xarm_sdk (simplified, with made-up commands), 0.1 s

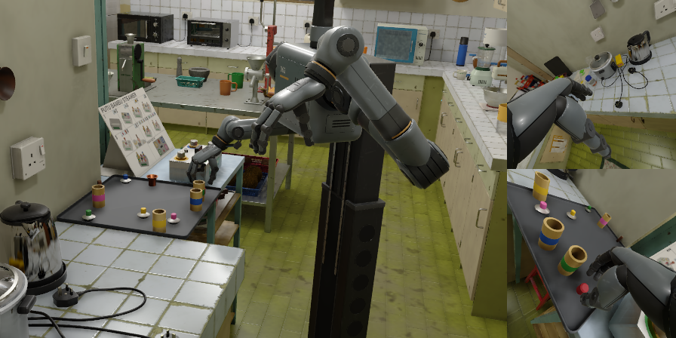R 268 -375 53, 1 0 -100, 100 -9 1, 36, tips 17 20 123, 26 73 125, 6 74 124, -13 40 67. L 381 471 458, 0 0 -100, -100 0 0, 96, tips 17 13 122, 29 -106 123, 6 -107 125, -18 -107 121. Base. Camera 879 1476 791, -38 -87 -33, -92 38 5
right.set_servo_cartesian([267.8, -374.6, 52.8, 179.5, -0.2, 85.1])
right.set_gripper_position(321)
right.move_thumb(16.9, 20.4, 123.4)
right.move_index(25.9, 72.9, 124.6)
right.move_middle(5.6, 73.5, 124.4)
right.move_ring(-13.1, 40.3, 67.0)
left.set_servo_cartesian([381.0, 471.5, 457.6, 180.0, 0.0, -90.0])
left.set_gripper_position(850)
left.move_thumb(16.9, 12.6, 122.0)
left.move_index(29.1, -106.0, 123.5)
left.move_middle(5.6, -106.9, 124.6)
left.move_ring(-18.0, -107.0, 121.0)
base.move(0.0, 0.0, 0.0)

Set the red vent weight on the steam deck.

right.set_servo_cartesian([268.6, -372.8, 36.4, 179.5, 0.1, 84.7])
right.set_gripper_position(234)
right.move_thumb(16.9, 25.4, 123.4)
right.move_index(25.9, 67.9, 124.6)
right.move_middle(5.6, 68.6, 124.4)
right.move_ring(-13.1, 40.4, 67.0)
